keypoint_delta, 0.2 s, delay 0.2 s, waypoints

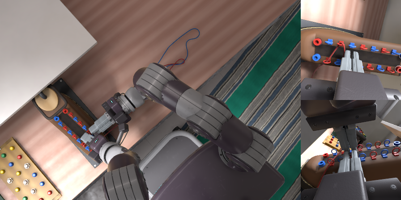R -186 1271 45, -77 2 -64, -46 -71 53, 6. L -210 1267 19, -65 69 33, -47 -70 54, 5. Base. Camera 2266, 0 99 12, 100 0 0

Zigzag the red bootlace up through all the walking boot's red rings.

R500500500505508494496494504 L500500500502503497497496503 B499500500
